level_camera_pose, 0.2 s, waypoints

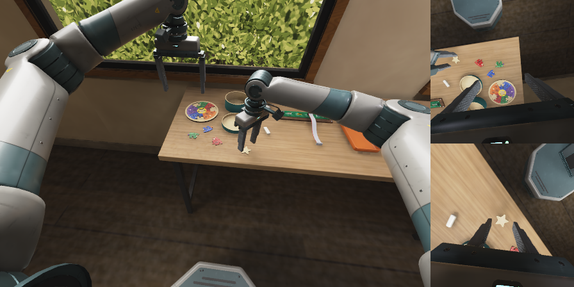R 130 525 471, 0 100 0, -79 0 -62, 60. L -115 337 579, 0 100 0, -99 0 11, 128. Camera 572, 0 74 67, 100 0 0
R532631368500600500421500438060 L471584395500600500401500511128

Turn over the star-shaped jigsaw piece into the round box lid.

R532632368500600500421500438060
